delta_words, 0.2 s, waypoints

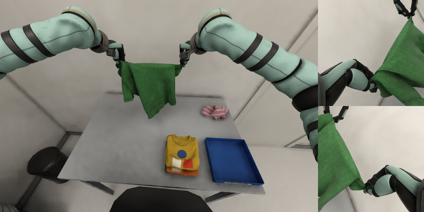R 100 239 469, 0 97 25, -31 -23 92, 0, tips 13 33 105, 18 42 105, 5 39 105. L -159 239 470, 1 98 21, -34 20 -92, 0, tips 13 -32 105, 16 -46 105, 3 -42 106. Base. Camera 672, 0 73 68, 100 0 0

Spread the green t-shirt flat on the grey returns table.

R right 2 down 1 away 1 tipaway 0 open 1t502520492i497486493m500494497 L down 1 away 1 tipaway 0t502480492i500511496m502508496 B496557501
